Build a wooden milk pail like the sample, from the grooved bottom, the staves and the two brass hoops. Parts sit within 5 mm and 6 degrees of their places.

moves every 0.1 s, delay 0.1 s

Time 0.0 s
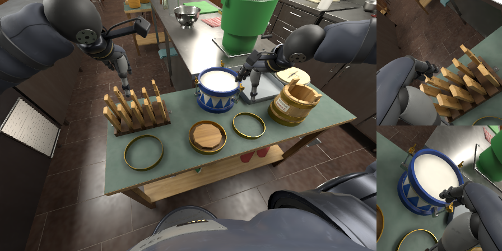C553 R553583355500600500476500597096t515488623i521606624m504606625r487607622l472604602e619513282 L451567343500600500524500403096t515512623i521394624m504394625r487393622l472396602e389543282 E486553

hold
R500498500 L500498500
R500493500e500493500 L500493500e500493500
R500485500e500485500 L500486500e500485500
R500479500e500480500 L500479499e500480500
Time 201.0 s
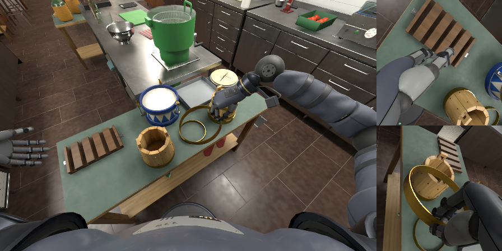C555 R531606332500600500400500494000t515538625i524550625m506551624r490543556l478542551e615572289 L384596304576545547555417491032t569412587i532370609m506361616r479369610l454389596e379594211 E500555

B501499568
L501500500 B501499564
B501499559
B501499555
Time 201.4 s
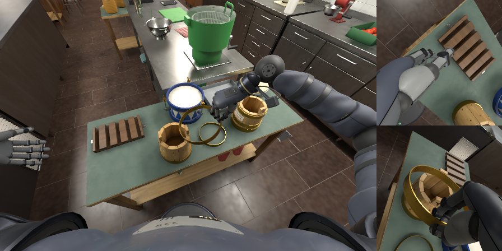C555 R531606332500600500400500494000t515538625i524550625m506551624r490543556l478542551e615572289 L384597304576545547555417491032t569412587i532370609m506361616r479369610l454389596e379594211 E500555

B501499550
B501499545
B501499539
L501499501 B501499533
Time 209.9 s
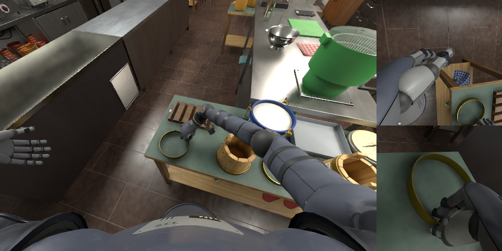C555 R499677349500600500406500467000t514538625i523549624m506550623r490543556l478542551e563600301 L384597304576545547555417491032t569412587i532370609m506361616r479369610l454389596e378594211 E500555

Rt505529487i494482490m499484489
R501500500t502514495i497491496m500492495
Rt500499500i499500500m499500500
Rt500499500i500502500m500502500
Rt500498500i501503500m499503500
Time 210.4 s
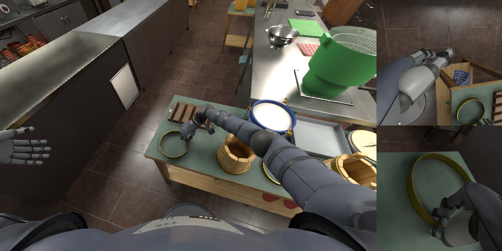C555 R499677349500600500406500467001t514535625i523550625m506551624r490543556l478542551e563600301 L384597304576545547555417491032t569412587i532370609m506361616r479369610l454389596e378594211 E500555

Rt500497500i501505500m500504500
Rt500493499i501511500m500509500r500498502l500499502
Rt501488499i501517500m500515501r500499504l501498503
Rt501491500i500514501m500514502r500498507l501498506
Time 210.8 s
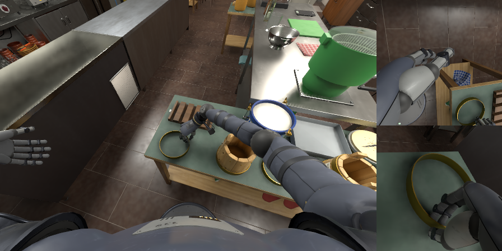C555 R499677349500600500406500467017t515529624i524561625m506560624r490542557l478541553e563600301 L384597304576545547555417491032t569412587i532370609m506361616r479369610l454389596e378594211 E500555

Rl500500504
Rt500499500r500499503l500500503
Ri499501500r500500502l500500502
Rr500500502
Ri500501500m501501500r500500502
Rr500500502l500500501
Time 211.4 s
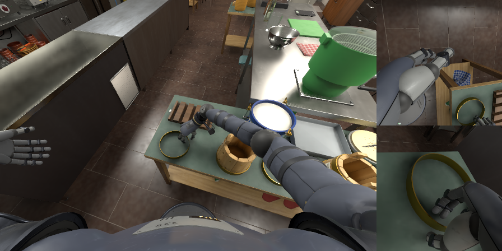C555 R499677349500600500406500467031t515524624i524570625m506570625r490541565l478540558e563600301 L384597304576545547555417491032t569412587i532370609m506361616r479369610l454389596e378594211 E500555

hold
hold
Rl501499501
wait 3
R500496500
R500491500
R500487500
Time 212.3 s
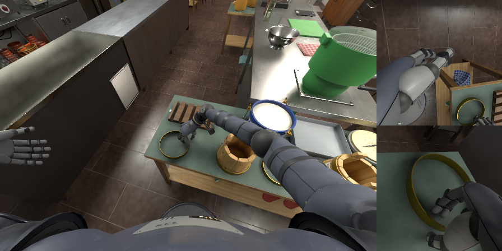C555 R499676349500600500406500467031t515524624i524570626m507570625r490541566l479539560e564599301 L384597304576545547555417491032t569412587i532370609m506361616r479369610l454389596e378594211 E500555

R500484500
R500479500
R501475500
R500466500
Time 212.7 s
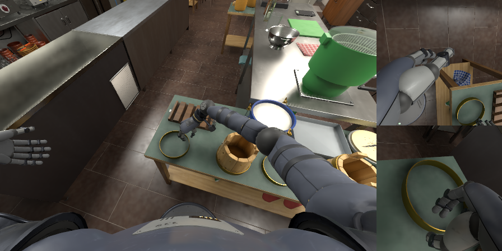C555 R499668349500600500406500467031t515524624i524570626m507570625r490541566l479539560e569597302 L384597304576545547555417491032t569412587i532370609m506361616r479369610l454389596e378594211 E500555

R500455500
R500447500
R500443500499500500500
R500442500
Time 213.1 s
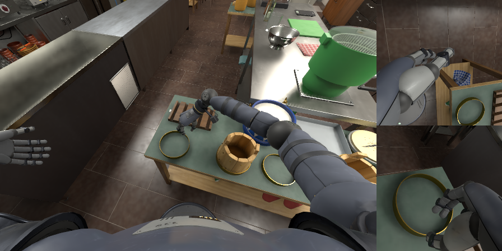C555 R499648349500600501406500467031t515524624i524570626m507570625r490541566l479539560e576589306 L384597304576545547555417491032t569412587i532370609m506361616r479369610l454389596e378594211 E500555

R500442500
R500446500
R500451500
R500462500
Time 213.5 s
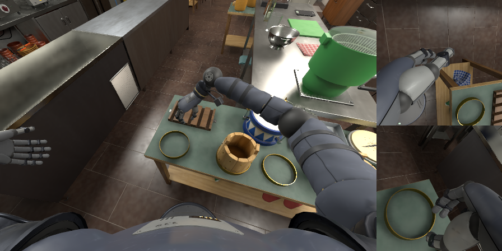C555 R499624349500600500406500467031t515524624i524570626m507570625r490541566l479539560e580579309 L384597304576545547555417491032t569412587i532370609m506361616r479369610l454389596e378594211 E500555

R500475500
R500487500
hold
hold
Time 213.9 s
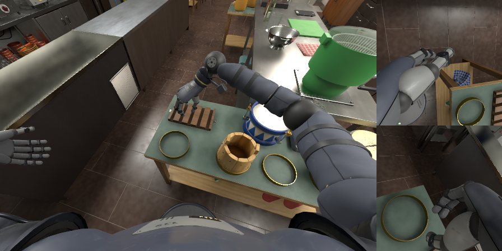C555 R499615349500600500406500467031t515524624i524570626m507570625r490541566l479539560e580576310 L384597304576545547555417491032t569412587i532370609m506361616r479369610l454389596e378594211 E500555

R500500500500499500500 L501500500
R501499499501494498500 L505499500
R503498498503488496500 L510499502500501500500
R504497496506479493500 L519500506500502500500
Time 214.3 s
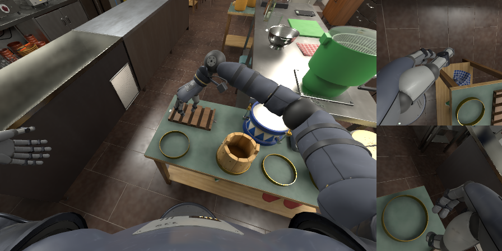C555 R499614349502600501408502461031t515524624i524570626m507570625r490541566l479539560e579574311 L386596305576545547555417491032t569412587i532370609m506361616r479369610l454389596e378594211 E500555

R506496494508471490500 L527501510500504500500
R507495493509467489500 L535502513500505500500
R507496493510466489500 L541503516500505500500
R508496492510465490500 L544503517500506500500
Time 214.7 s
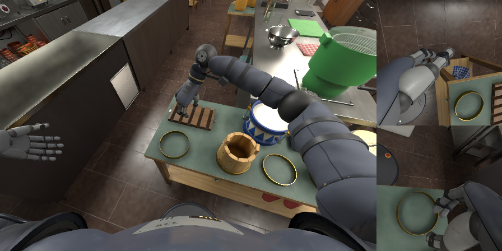C555 R503613347512598516434520428031t515524624i524570626m507570625r490541566l479539560e573568315 L399597309579545542554417488032t569412587i532370609m506361616r479369610l454389596e376593215 E500555

R509495492511465490500 L545503517500506500500
R509495491512466491500 L545503517500506500500
R509496491512466493500 L546503517500506500500
R511496492512465495500 L546503518500506500500e482471531
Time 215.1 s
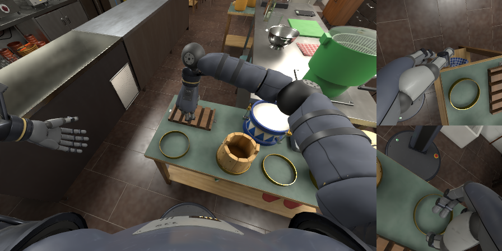C555 R506611344510591540482541411031t515524624i524570626m507570625r490541566l479539560e572562316 L418599316582545535553417483032t569412587i532370609m506361616r479369610l454389596e370586226 E500555

R511496493513466496500 L545502518500506500500e481463535
R510497493512470498500 L540502515500505500500
R509497494510474499500 L533502513500504500500e496488533
R509497495510475500500 L530502513501504499500e510521533
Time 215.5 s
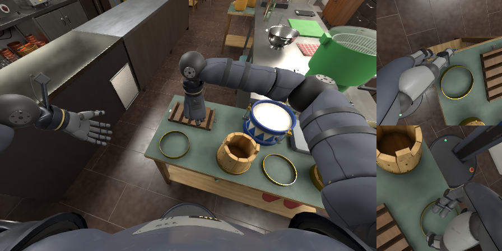C555 R510609342491582556525557422031t515524624i524570626m507570625r490541566l479539560e580559314 L436600323585545528551417479032t569412587i532370609m506361616r479369610l454389596e365574240 E500555

R510497495511471501500 L536503515501505499500e521539540
R511497495513468502500 L543503517500506500500
R513497495514466503500 L547502518500506501500
R514497495513465505500 L548503518500506500500
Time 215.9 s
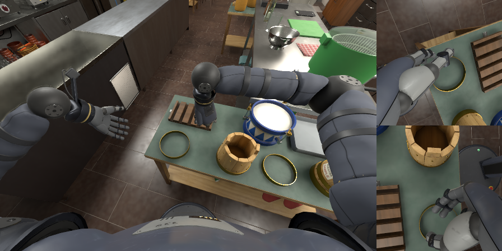C555 R513607340463570561553570451031t515524624i524570626m507570625r490541566l479539560e594558309 L453601329587544521549416475032t569412587i532370609m506361616r479369610l454389596e376590260 E500555

R513497495513465506500 L546503517500506500500
R512497496513466507500 L543503516500505500500
R511496497512466508500 L537503513500504500500
R510496497511468507500 L530502511500504500500
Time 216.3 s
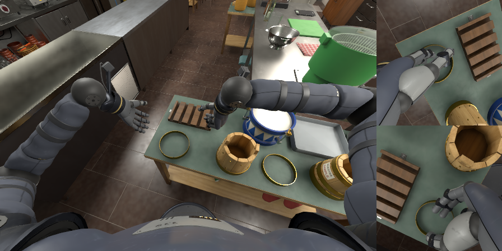C555 R517605338429555545560580496031t515524624i524570626m507570625r490541566l479539560e612559295 L472603336588545514547416471032t569412587i532370609m506361616r479369610l454389596e390598276 E500555

R507497498509476505500 L520501508500503500500
R504499499506484504500 L511501505
R501499500503492502500 L504501502
hold
